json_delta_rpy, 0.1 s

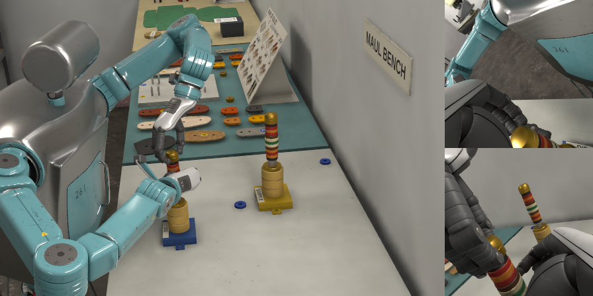R 380 35 169, -54 74 -41, 81 59 0, 15, tips 15 26 124, 16 67 125, 6 45 63. L 375 40 231, 2 1 -100, 43 90 1, 38, tips 15 -20 125, 22 -73 126, 4 -73 125. Base. Camera 844 -1277 902, -23 87 -43, 97 23 -5

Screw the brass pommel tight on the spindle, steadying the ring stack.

{"right": {"grip": 0.00}, "left": {"position": {"x": 0.4, "y": -0.3, "z": -0.1}, "rotation": {"roll": -0.1, "pitch": -0.1, "yaw": 11.3}}}
